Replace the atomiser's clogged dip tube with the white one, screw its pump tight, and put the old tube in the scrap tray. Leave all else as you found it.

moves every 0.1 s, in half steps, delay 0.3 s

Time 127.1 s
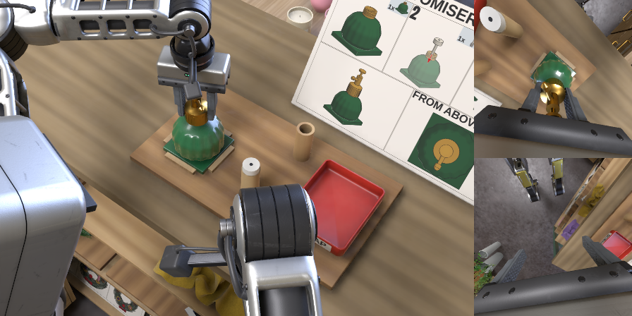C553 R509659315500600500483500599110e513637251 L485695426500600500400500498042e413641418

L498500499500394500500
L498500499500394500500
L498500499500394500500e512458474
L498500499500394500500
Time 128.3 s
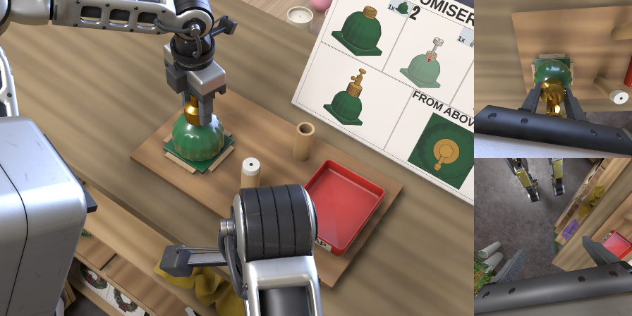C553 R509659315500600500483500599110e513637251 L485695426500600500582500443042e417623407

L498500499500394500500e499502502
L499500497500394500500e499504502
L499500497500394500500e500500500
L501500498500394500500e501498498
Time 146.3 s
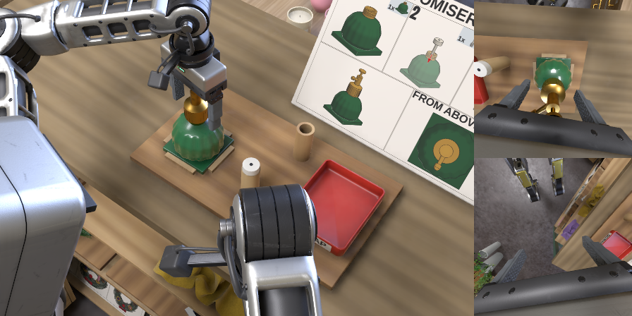C553 R509659315500600500483500599110e513637251 L484693426500600500446500584086e414654423

L500500500499500502460
L500500500500500500460
L500500500500498500460
L500500500500498500460
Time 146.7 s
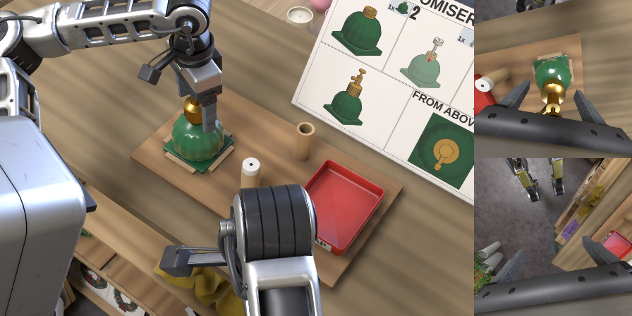C553 R509659315500600500483500599110e513637251 L484693426500600500450500587084e414655424

L500500500500500500490
L500500500500500500490
L500500500500496500490
L500500500500472500500e498474492
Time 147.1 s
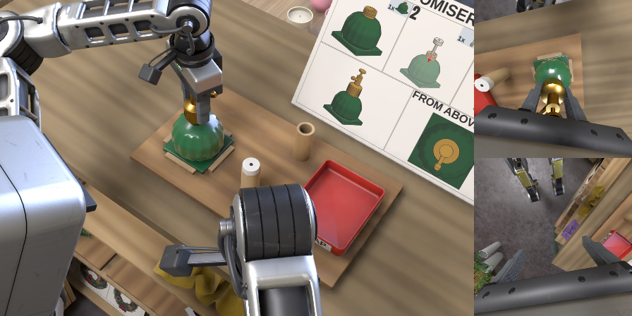C553 R509659315500600500483500599110e513637251 L484693426500600500450500587042e414655424

L500500500500444500500e494452484
L500500500500418500500
L500500500500400500500
L500498500500392500500
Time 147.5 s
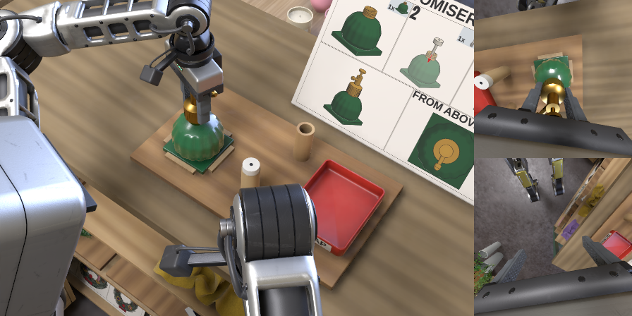C553 R509659315500600500483500599110e513637251 L484693426500600500433500574042e413650422

L500498500500390500500
L500498500500390500500e502460482
L500498500500392500500e502470485
L500498500500392500500
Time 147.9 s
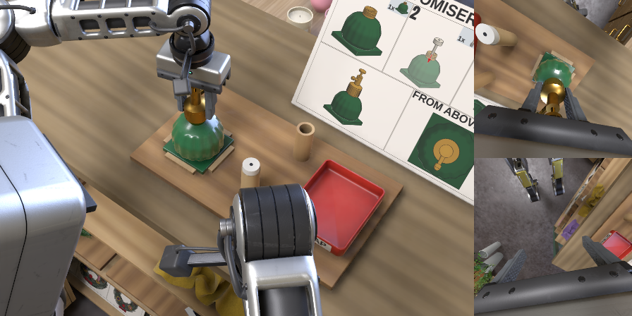C553 R509659315500600500483500599110e513637251 L484693426500600500401500515042e413643419

L500498500500390500500
L500498500500390500500
L500498500500390500500
L500498500500390500500
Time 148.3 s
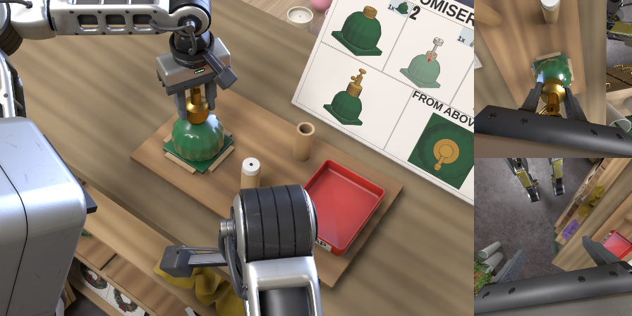C553 R509659315500600500483500599110e513637251 L484693426500600500422500437042e413636415

L500498500500390500500
L500498500500390500500e515454469
L500498500500390500500e514462474
L500498500500390500500e506486490
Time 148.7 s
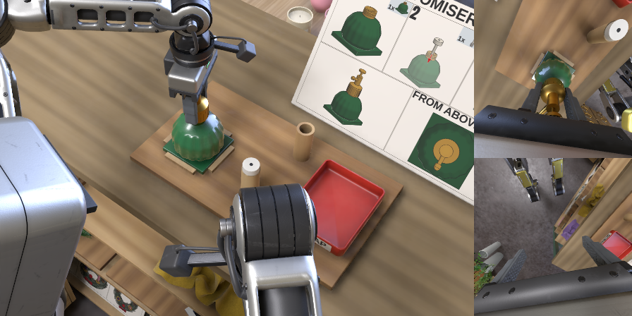C553 R509659315500600500483500599110e513637251 L484693426500600500504500400042e415628410

L500498500500392500500e500500500
L500498500500392500500e501500498
L500498500500390500500e502498497
L500498500500390500500e500500500
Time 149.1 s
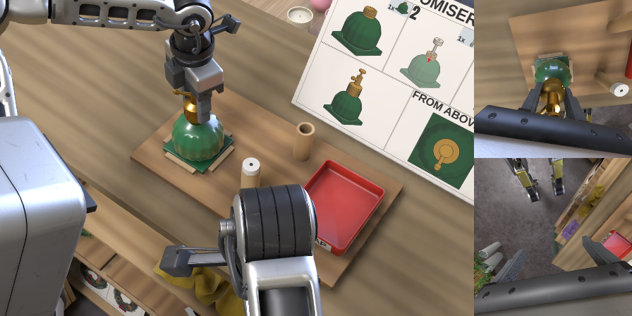C553 R509659315500600500483500599110e513637251 L484693426500600500570500428042e416623407

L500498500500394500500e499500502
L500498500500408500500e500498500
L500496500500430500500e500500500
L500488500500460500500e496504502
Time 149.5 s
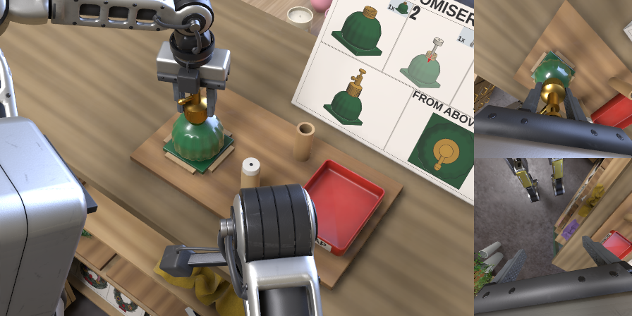C553 R509659315500600500483500599110e513637251 L484693426500600500599500512042e416623407

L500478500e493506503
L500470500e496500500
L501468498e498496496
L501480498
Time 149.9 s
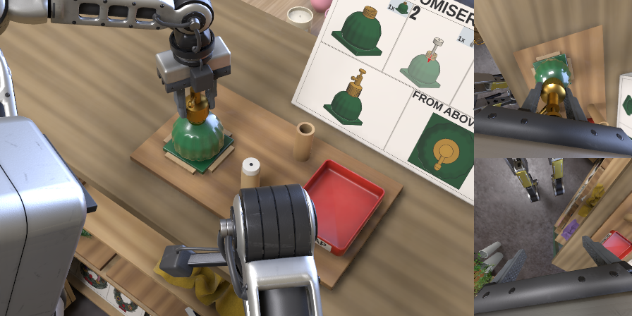C553 R509659315500600500483500599110e513637251 L484690426500600500590500545042e416623407

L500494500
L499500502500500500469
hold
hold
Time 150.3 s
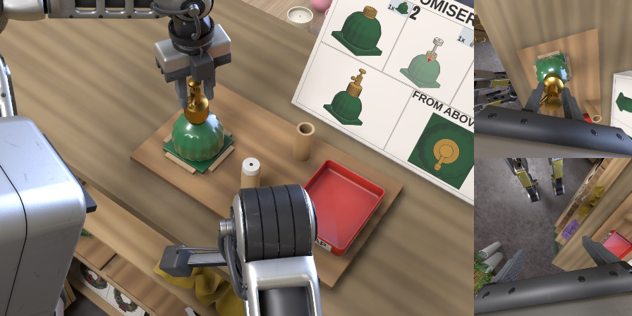C553 R509659315500600500483500599110e513637251 L485686426500600500590500544032e415623407

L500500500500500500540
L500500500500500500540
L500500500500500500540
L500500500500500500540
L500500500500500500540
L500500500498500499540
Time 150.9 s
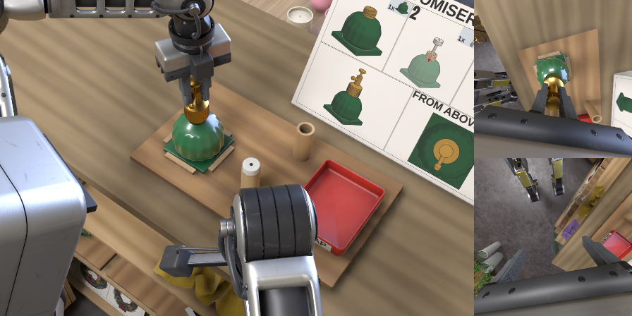C553 R509659315500600500483500599110e513637251 L484686426500600500590500544021e415623407

L500500500498500499521
hold
hold
L500510500
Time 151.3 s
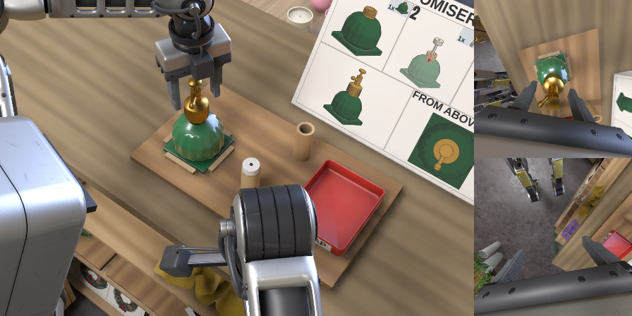C553 R509659315500600500483500599110e513637251 L484686426500600499590500544061e415623407

L500518500
L500524500
L500526500
L500522500
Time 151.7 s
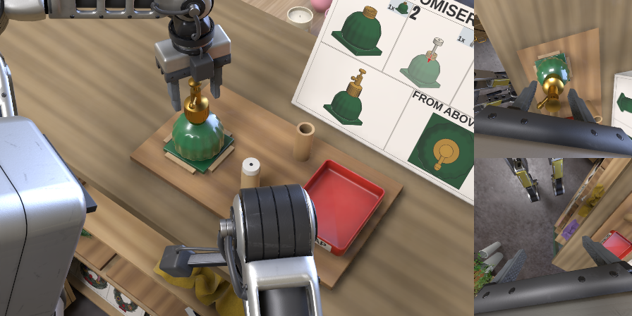C553 R509659315500600500483500599110e513637251 L484688426500600499590500544062e415624407

L500516500
L500508500
hold
hold
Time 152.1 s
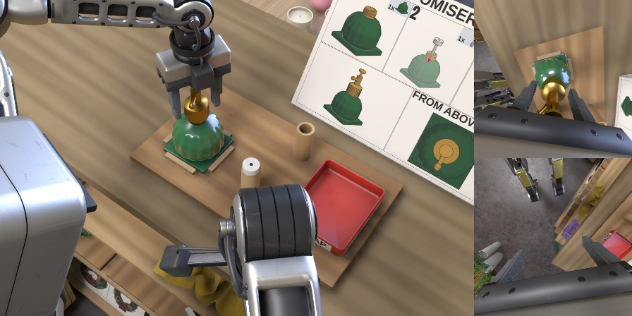C553 R509659315500600500483500599110e513637251 L484692426500600499590500544062e416625408

L500500500500500500460
L500500500500500500460
L500500500500500500460
L500500500500500500490
L500498500500500500490
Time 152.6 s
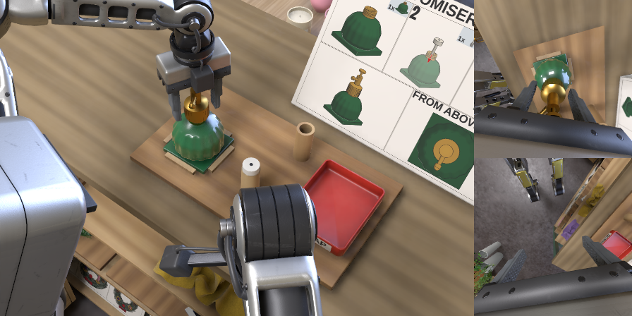C553 R509659315500600500483500599110e513637251 L484693426500600499590500544042e416625408

L500492500500500500490
L500482500
L500468500
L500466500
L498470499
L500482500
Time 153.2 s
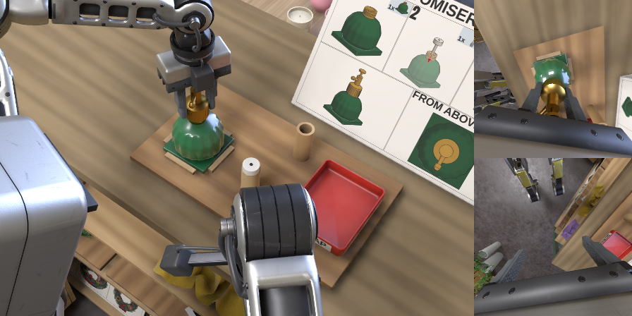C553 R509659315500600500483500599110e513637251 L484690426500600499590500544042e416624408

L500494500
L500502500
hold
hold
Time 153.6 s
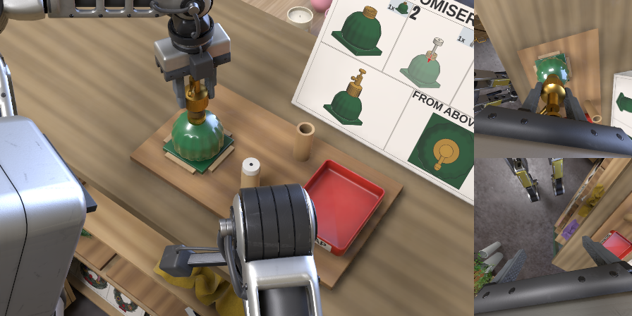C553 R509659315500600500483500599110e513637251 L484685426500600499590500544042e415623407

L516500501
L538498503
L567496507
L589498509
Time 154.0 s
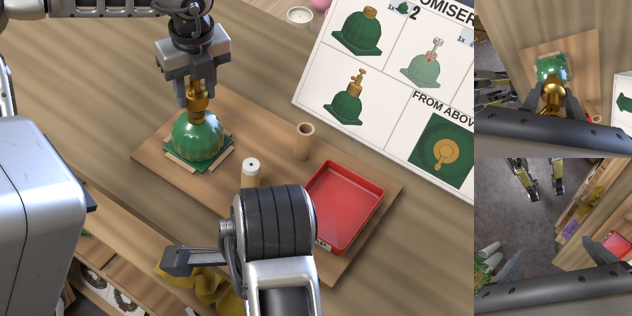C553 R509659315500600500483500599110e513637251 L486686426500600499590500544042e417623407

L596514509
L590534507501500498500
L566562504
L541584502
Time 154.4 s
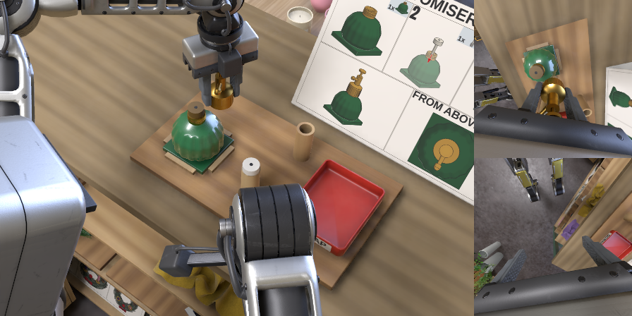C553 R509659315500600500483500599110e513637251 L500686427499600499590501544042e435623408

L519594503
L506588502
L500566500
L498542499
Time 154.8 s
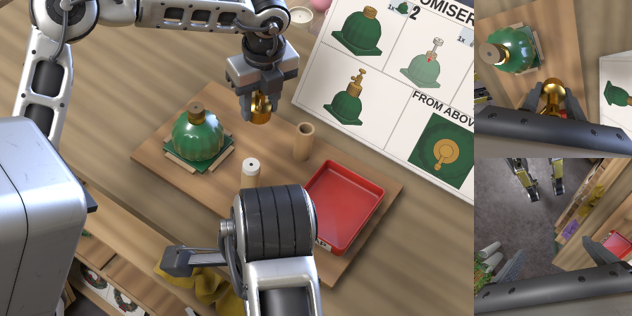C553 R509659315500600500483500599110e513637251 L513701428499600499590501544042e447628410

L498528499
L500518500500500500520
L499510502
hold
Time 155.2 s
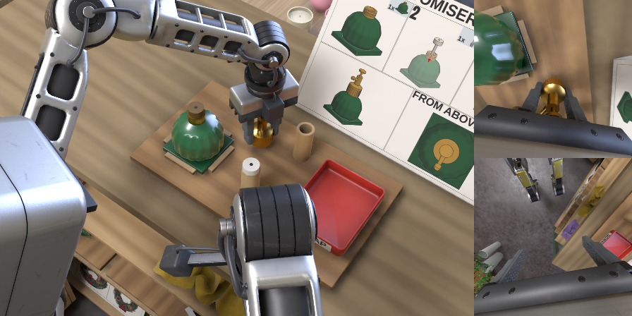C553 R509659315500600500483500599110e513637251 L513714428500600500590500544042e449631412

L500500500
hold
hold
L500484500
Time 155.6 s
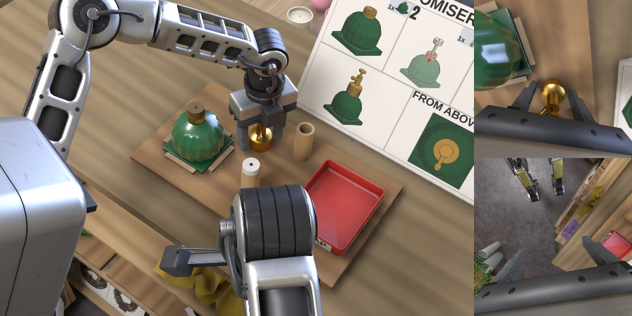C553 R509659315500600500483500599110e513637251 L513716428500600499590500544062e449632412

L500462500
L500434500
L500412500
L496402500500502500500e479478489
L489402498500504500488e469490500
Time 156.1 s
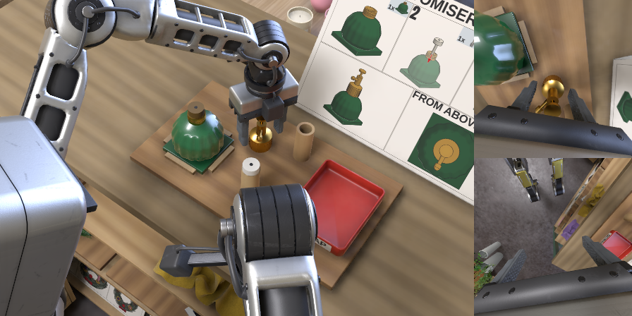C553 R509659315500600500483500599110e513637251 L513708428500600500590500544062e448629410

L466418498500512500500e454494506
L443438497500522500500e435494506
L426468493500530500500e421504509
L417494493499534502500e415518515
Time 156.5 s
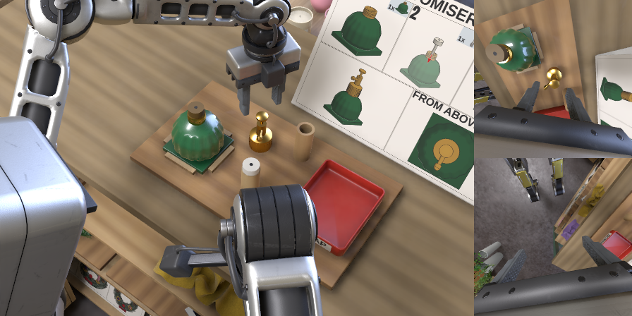C553 R509659315500600500483500599110e513637251 L510687428500600500592500540050e440626410

L419506494501532503500e417528516
L426508493502530501500e424528511
L445508494499522502500
L465506495499514502500
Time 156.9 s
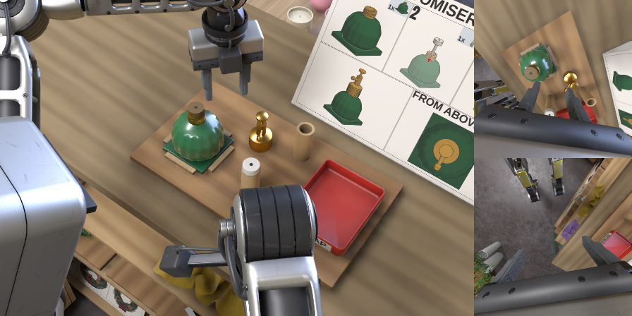C553 R509659315500600500483500599110e513637251 L493683427501600500598500518050e422629413

L484506499
hold
hold
hold
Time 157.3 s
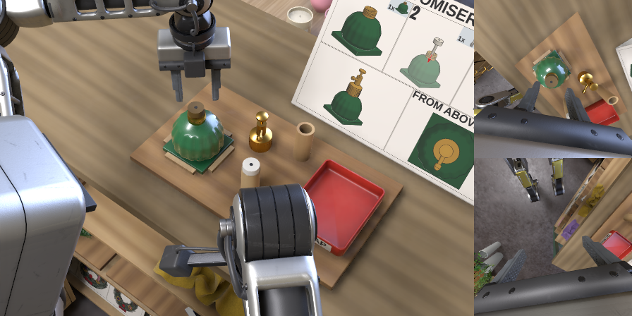C553 R509659315500600500483500599110e513637250 L485684426500600500600500506050e413632413

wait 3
L499512502
L498526503
L498532503
L499530502500502500500
